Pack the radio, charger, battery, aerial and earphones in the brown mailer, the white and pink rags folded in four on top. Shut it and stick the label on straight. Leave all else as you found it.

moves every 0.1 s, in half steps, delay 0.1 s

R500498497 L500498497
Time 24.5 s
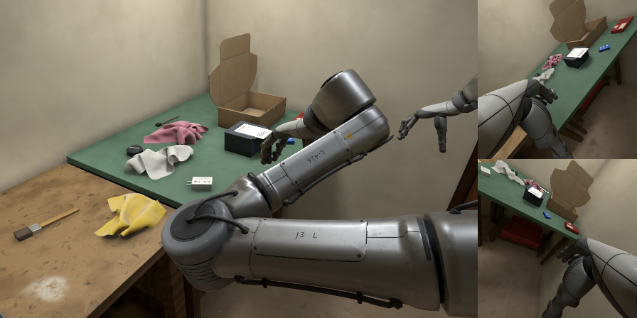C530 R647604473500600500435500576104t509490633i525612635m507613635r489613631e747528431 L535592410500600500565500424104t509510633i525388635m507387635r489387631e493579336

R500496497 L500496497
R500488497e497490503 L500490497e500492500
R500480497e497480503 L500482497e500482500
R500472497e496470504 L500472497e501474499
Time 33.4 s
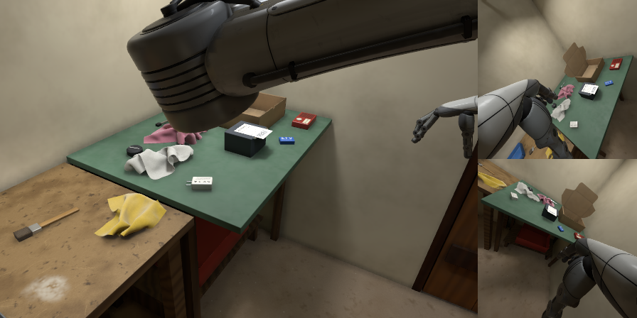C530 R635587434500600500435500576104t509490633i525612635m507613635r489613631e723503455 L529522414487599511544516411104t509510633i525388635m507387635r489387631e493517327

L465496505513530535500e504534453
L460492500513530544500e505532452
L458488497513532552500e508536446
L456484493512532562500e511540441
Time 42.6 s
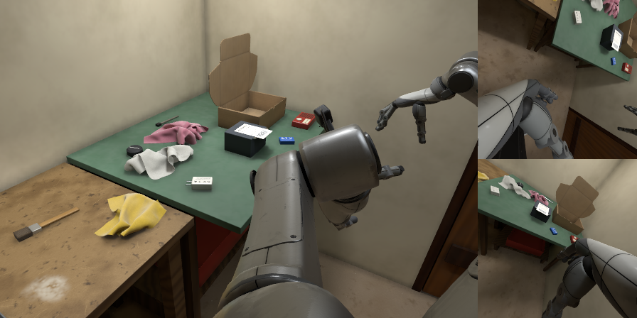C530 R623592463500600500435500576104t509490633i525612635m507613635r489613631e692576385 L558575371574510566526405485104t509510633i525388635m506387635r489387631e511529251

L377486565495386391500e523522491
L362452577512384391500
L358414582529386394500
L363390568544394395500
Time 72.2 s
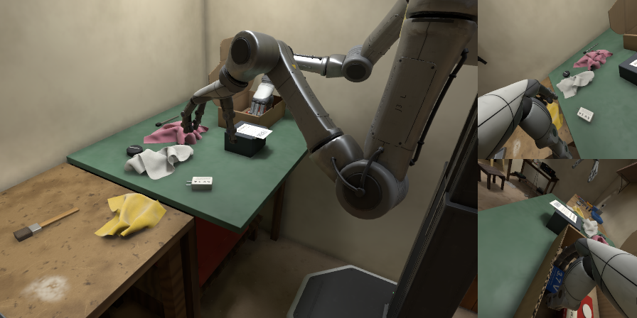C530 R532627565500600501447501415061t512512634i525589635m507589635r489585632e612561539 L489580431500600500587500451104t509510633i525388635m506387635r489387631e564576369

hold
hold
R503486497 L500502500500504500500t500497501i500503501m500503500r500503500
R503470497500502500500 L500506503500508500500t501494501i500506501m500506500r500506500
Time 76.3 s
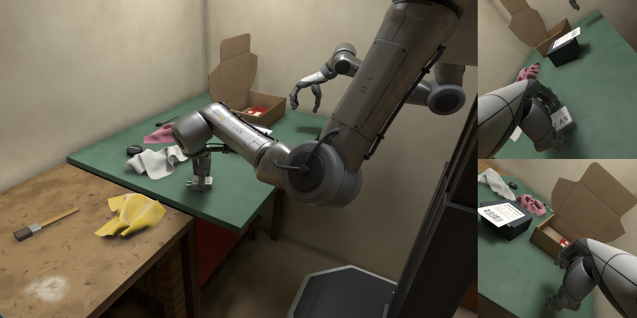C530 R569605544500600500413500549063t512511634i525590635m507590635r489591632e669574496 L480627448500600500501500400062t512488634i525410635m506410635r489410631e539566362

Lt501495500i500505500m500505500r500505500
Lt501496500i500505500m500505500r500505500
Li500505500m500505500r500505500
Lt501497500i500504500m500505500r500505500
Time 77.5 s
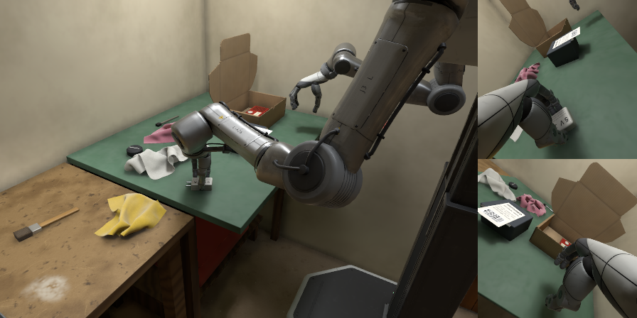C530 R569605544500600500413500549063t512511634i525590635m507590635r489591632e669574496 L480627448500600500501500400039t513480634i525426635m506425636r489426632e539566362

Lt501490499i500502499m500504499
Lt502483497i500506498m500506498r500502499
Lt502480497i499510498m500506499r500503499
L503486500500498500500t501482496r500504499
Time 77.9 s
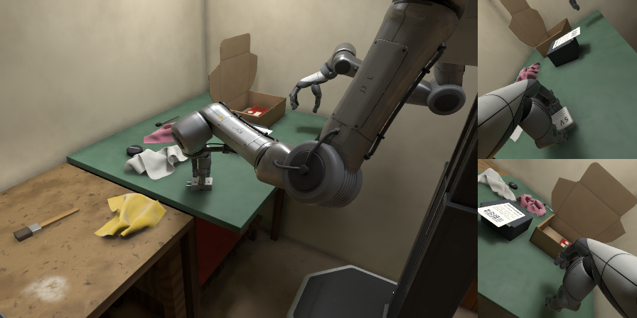C530 R569605544500600500413500549063t512511634i525590635m507590635r489591632e669574496 L480627448500600500501500400036t514478634i525426635m506426635r489426632e539566362

L504472501500496500500t501482496m500506498r500503499
L507454501500494500500t501483496
L507440501499490499500t501483497
L509426503499488499500t501482496
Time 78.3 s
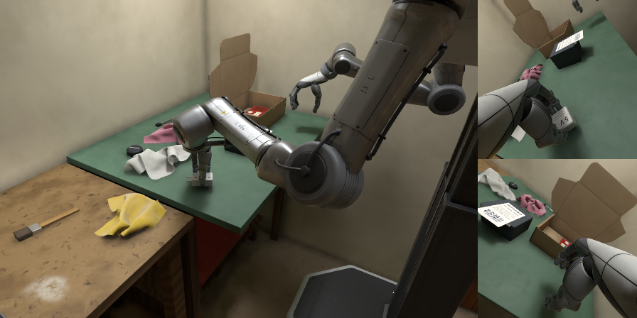C530 R569605544500600500413500549063t512511634i525590635m507590635r489591632e669574496 L481619448500600500505500400035t514478634i524426635m506426635r489426631e539566360

L511420506500486500500t501482496e506502500
L520424511500484500500t501482496r500502500
L528436520500482500500t501482496
L530458521499476499500t501482496
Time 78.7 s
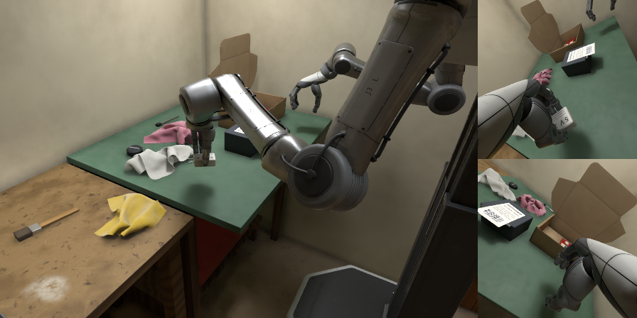C530 R569605544500600500413500549063t512511634i525590635m507590635r489591632e669574496 L484603450500600500517500401035t514478634i524426635m507426635r489426631e542567360

L530478521499470499500t501482496r500503499
L533490521500468500500t501482496
L537496525500468500500t501482496
L540498528499470501500t501482496
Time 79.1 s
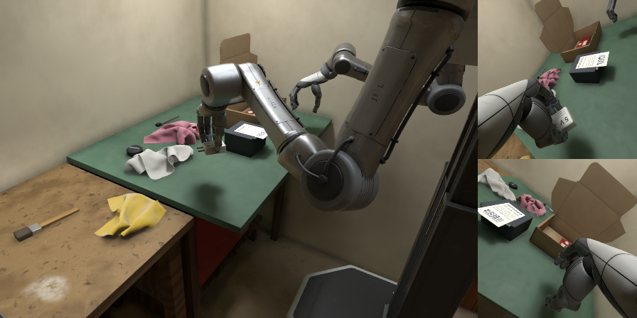C530 R569605544500600500413500549063t512511634i525590635m507590635r489591632e669574496 L489599454501600500536500407035t514478634i524426635m507426635r489426631e549571365

L541498529499470501500t501482496
L541500529500468500500t501482496r500502500
L541500529500468500500t501482496e551514542
L540500528499470501500t501482496e536508529
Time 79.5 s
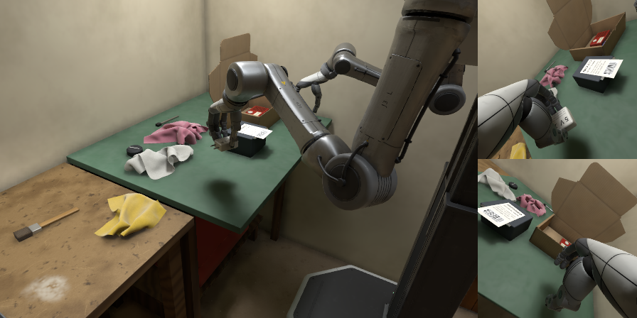C530 R569605544500600500413500549063t512511634i525590635m507590635r489591632e669574496 L499599461501600500560500420035t514478634i524426635m507426635r489426631e564577377

L541500527499470501500t500482496r500503499e526506522
L543498528500468500500t500482496e521506524
L541498529500468500500t500482496e517504525
L541500529499470501500t500482496e514502528
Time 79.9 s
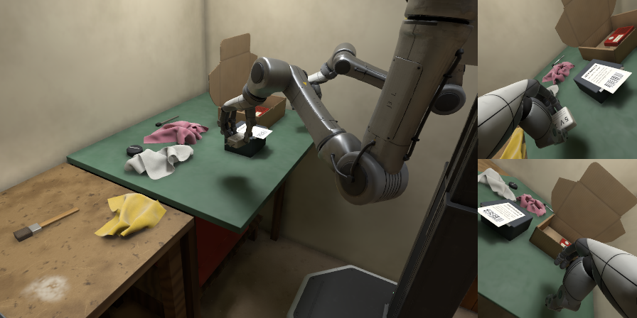C530 R569605544500600500413500549063t512511634i525590635m507590635r489591632e669574496 L508598468501600500578499437035t514478634i524426635m507426635r489426631e569578382

L540500528499470501500t500482496e512502528
L540498528500468500500t500482496e509502531
L538498527500470500500t500482496e504500532
L537498525500474500500t500482496e499498530
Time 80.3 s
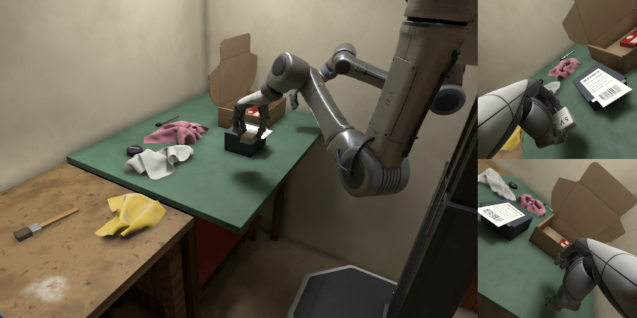C530 R570605544500600500413500549063t512511634i525590635m507590635r489591632e669574496 L516599474500600500590500457035t514478634i524426635m507426635r489426631e572578389

L531498520500476500500t500482496e495498525
L524498515500482500500t500482496e493498521
L516498510500488500500t500482496e492498514
L509500503t500482496e494498509
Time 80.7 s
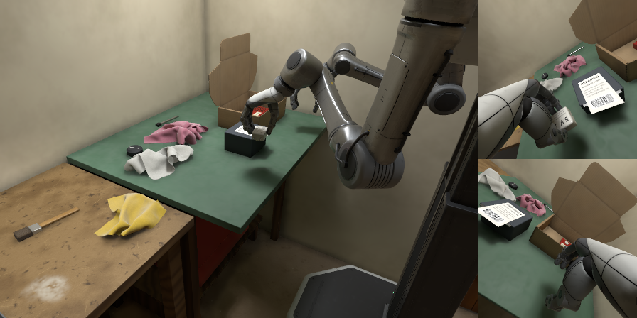C530 R570605544500600500413500549063t512511634i525590635m507590635r489591632e669574496 L522598479499600500596500473035t514478634i524426635m507426635r489426631e571578393

Lt500482496e497500503
Lt500482496
Lt500482496
Lt500482496
Lt500482496
Lt500482496
L499500496t500483496
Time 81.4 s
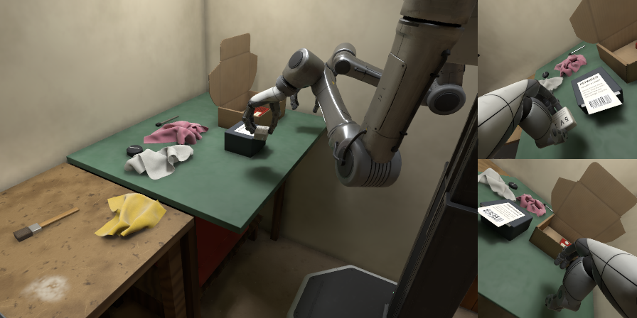C530 R570605544500600500413500549063t512511634i525590635m507590635r489591632e669574496 L523599479500600500597500474035t514478634i524426635m507426635r489426631e571578393

Lt500483496
Lt500482496
Lt500482496
Lt500482496
Lt499482496 B502502497
Lt499483496 B506507488
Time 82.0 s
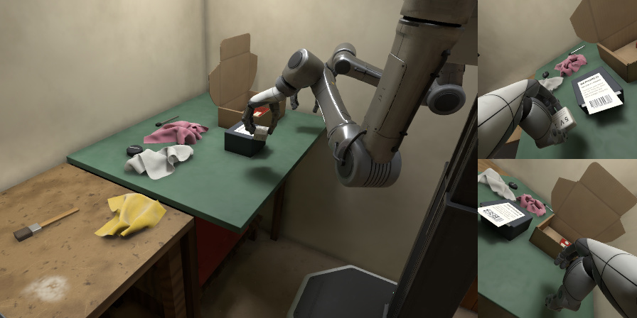C530 R570605544500600500413500549063t512511634i525590635m507590635r489591632e668574496 L523599479500600500597500474035t514478634i524426635m507426635r489427631e570578393

L500498497t499483496 B512514475
Lt499482496r500502500 B519521462
Lt499482496 B526527451
Lt499482496 B531533441
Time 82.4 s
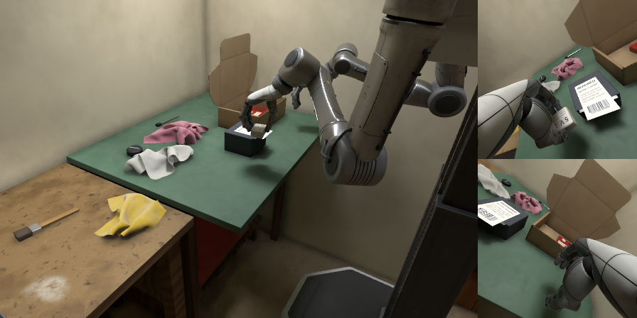C530 R571605545499600500417500556063t512511634i525590635m507590635r489591632e664574488 L519598485499600500594500465035t514478634i524426635m507426635r489426631e555578395

Lt499483496r500503499 B534536433
Lt499483496 B537538428
Lt499483496 B539540426
Lt499482496 B539540426
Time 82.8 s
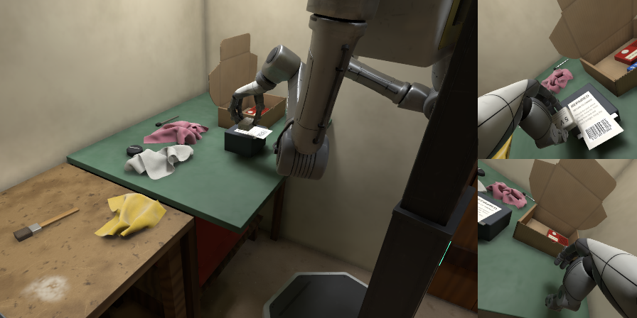C530 R575605549500600500431500572063t512511634i525590635m507590635r489591632e653574472 L511599500500600500585500447035t514478634i524426635m507426635r489427631e527578406

Lt499482496 B537539429
Lt499482496 B535536434
Lt499482496 B531532441
L504498499500498500500t499483496 B525527450
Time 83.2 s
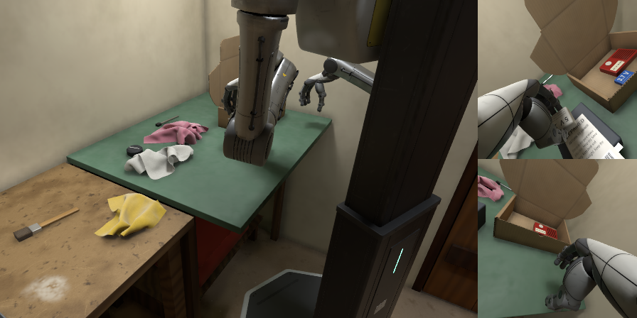C530 R578605551500600500448500585063t512511634i525590635m507590635r489591632e640574460 L506599517500600500571500430035t514478634i524426635m507426635r489427631e503578421

Lt499483496 B519522462
L504496496500500500500t499483496 B513515474
Lt499482496 B507507487
Lt499482497
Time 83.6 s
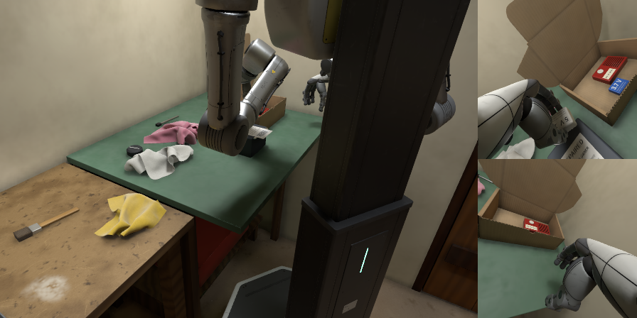C530 R580605552500600500457500590063t512511634i525590635m507590635r489591632e634574456 L505599526500600500564499423035t514478634i524426635m507426635r489427631e495578428

Lt499483497
Lt499483496
Lt499482496
Lt499482496
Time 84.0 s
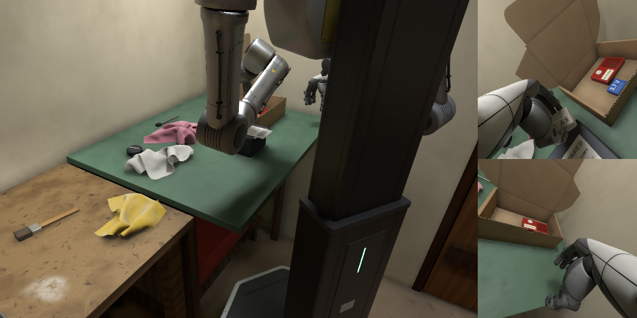C530 R581605552499600500457500590063t512511634i525590635m507590635r489591632e634574456 L506599526500600500564500423035t514478634i524426635m507426635r489427631e495578428

Lt499482496
R500498497 Lt499483496
Lt498483496
Lt498483496
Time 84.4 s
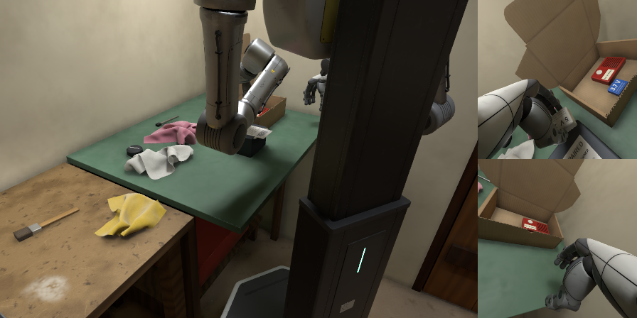C530 R581605552500600500457500590063t512511634i525590635m507590635r489591632e634574456 L505599526500600500564500423035t514478634i524426635m507426635r489427631e495578428

Lt498482496
L501498504t498482496
L506498514t498483496
L512498525t498483496i500509497
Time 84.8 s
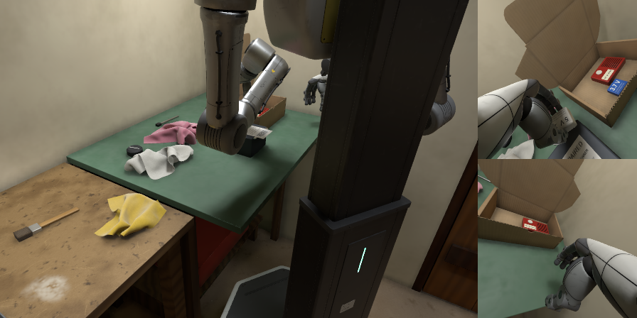C530 R581605552500600500457500590063t512511634i525590635m507590635r489591632e634574456 L506599527500600500564500423035t514478634i524426635m507426635r489427631e495578430

L516500535t498483496
L522500544t498482497e509492548
L524498552t498482497r500502500e491486561
L524498555t498482496e484482565
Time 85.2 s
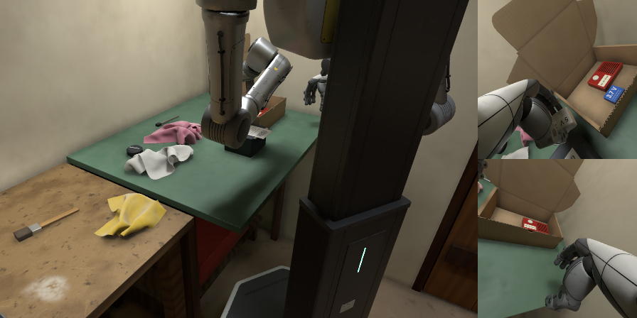C530 R581605552500600500457500590063t512511634i525590635m507590635r489591632e634574456 L510599536500600499564499423035t514478634i525427635m507427635r489427631e496576441

L524498555t498482496e478480568
L524498555501498499500t498482496r500503499e484478568
L524498555t498482496e484474568
L524504552t498482496e476470567
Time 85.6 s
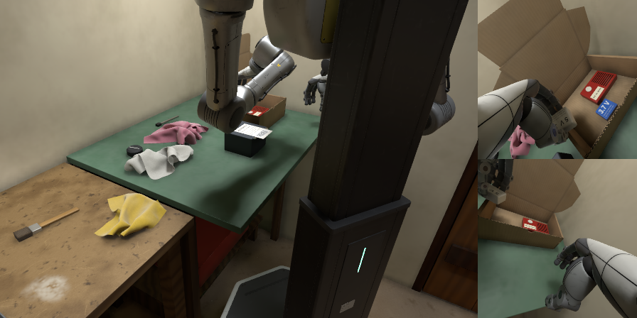C530 R581605552500600500457500590063t512511634i525590635m507590635r489591632e634574456 L515599549500600499565499424035t514478634i525427635m507427635r489427631e493570456

L520516548t498482496e481472557
L513532532t498482496e493484530
L506550511t498482496e501496504
L501560499t498482496e503504491
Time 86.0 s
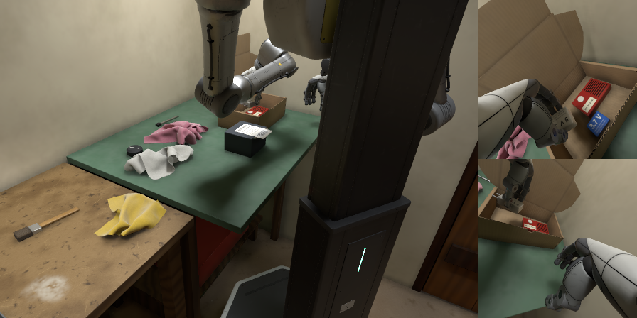C530 R581605552500600500457500590063t512511634i525590635m507590635r489591632e634574456 L519604558500600499565499424035t514478634i525427635m507427635r489427631e491567464

L500562494t498482496e494502494
L499556496t498482496e483498503
L497550497t498482496e486496506
L497540497t498482496e496498501
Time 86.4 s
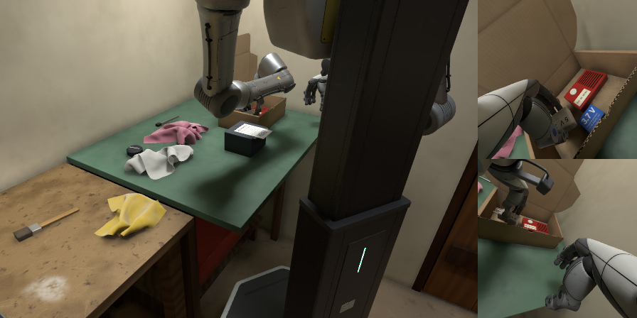C530 R581605552500600500457500590063t512511634i525590635m507590635r489591632e634574456 L519618558500600499565500424035t514478634i525427635m507427635r489427631e489566464

L500526497t498482496
L500514497t498482496
Lt498482496
Lt498482496
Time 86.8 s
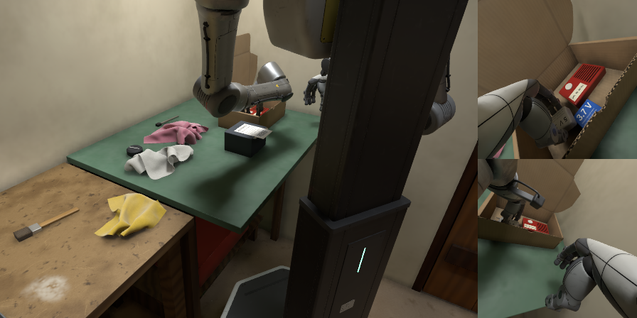C530 R581605552500600500457500590063t512511634i525590635m507590635r489591632e634574456 L519624558500600500565500424035t514478634i525427634m507426635r489428631e489566463

Lt498482496r500501500
Lt498482496
L500500497t498483496m500506498
L500504497501500501500t498483496
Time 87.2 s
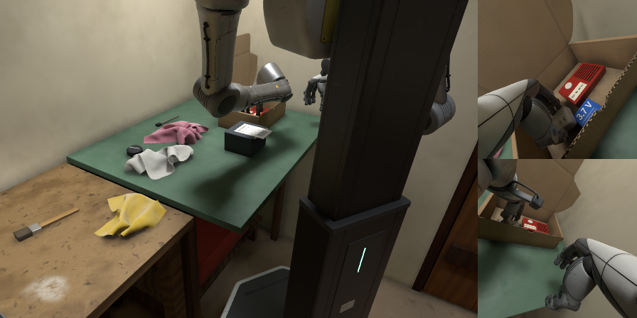C530 R581605552500600500457500590063t512511634i525590635m507590635r489591632e634574456 L519624558500600500565500424034t514477634i525427634m507426635r489429631e489566463

L500506497t498483496
L499498499t498483496i498508498
L499498499t498482496
Lt498482496
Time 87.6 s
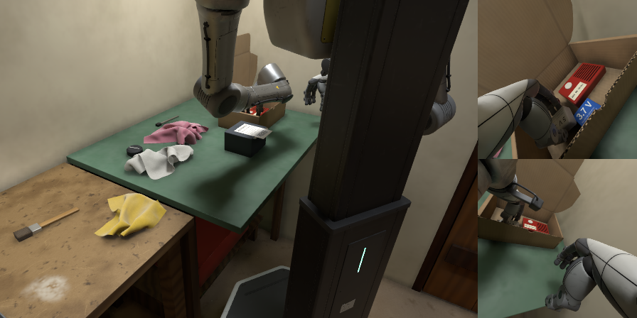C530 R581605552500600500457500590063t512511634i525590635m507590635r489591632e634574456 L519624558500600500565500424035t514478634i525427634m507426635r489429631e490566463

Lt498482496
Lt498482496
Lt498482496
Lt498482496
L497498494t498482496
L496498493t498482496
